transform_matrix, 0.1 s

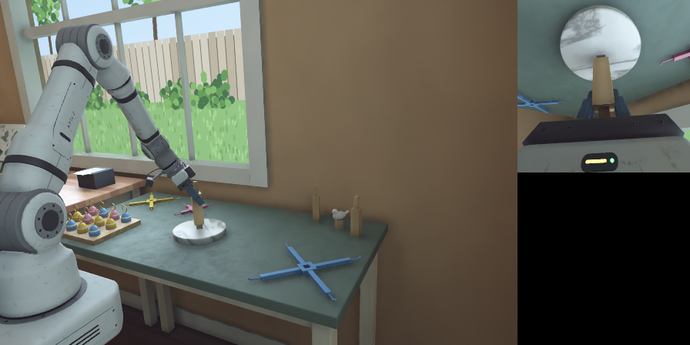R 625 51 121, 37 -38 -85, 71 70 -1, 31. Camera -278 -691 487, 84 48 -24, 48 -88 -5
matrix: -0.601 0.710 0.367 0.625 0.600 0.704 -0.381 0.051 -0.529 -0.009 -0.849 0.121; gripper: 0.031

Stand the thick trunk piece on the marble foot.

matrix: -0.600 0.710 0.368 0.624 0.602 0.704 -0.378 0.051 -0.528 -0.005 -0.849 0.115; gripper: 0.023
